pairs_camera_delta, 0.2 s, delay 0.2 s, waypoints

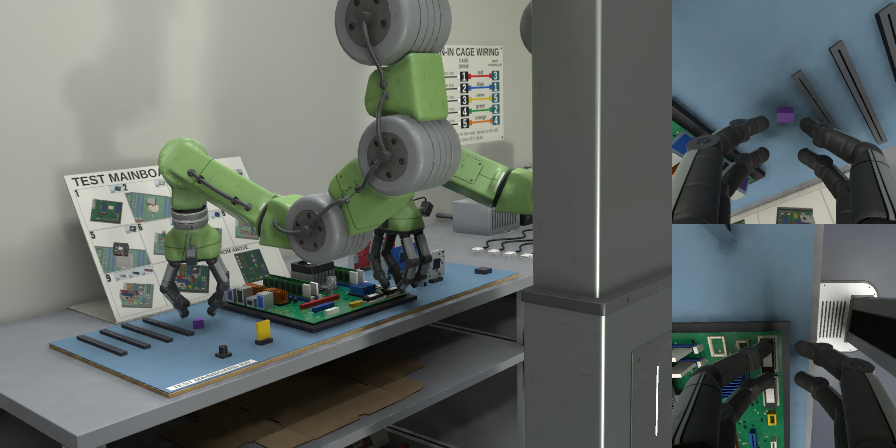R 116 103 1455, 4 99 16, 71 8 -70, 21, tips 19 -19 147, 18 18 147, -18 18 147, -18 -18 147. L -239 139 1385, 2 93 36, -99 7 -11, 30, tips 18 23 146, 18 -23 146, -18 -23 147, -18 23 147. Base. Camera 1258, -4 -99 -16

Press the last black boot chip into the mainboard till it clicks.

R: position x=+1 y=+6 z=+1 grip=-1 thumb thumb_x=+0 thumb_y=+0 thumb_z=+0 index index_x=+0 index_y=+0 index_z=+0 middle middle_x=+0 middle_y=+0 middle_z=+0 ring ring_x=+0 ring_y=+0 ring_z=+0 | L: position x=+0 y=+0 z=-1 grip=+1 thumb thumb_x=+0 thumb_y=+0 thumb_z=+1 index index_x=+0 index_y=+0 index_z=+0 middle middle_x=+0 middle_y=+0 middle_z=+0 ring ring_x=+0 ring_y=+0 ring_z=+0 | base forward=+0 left=+0 turn_left=+0.0
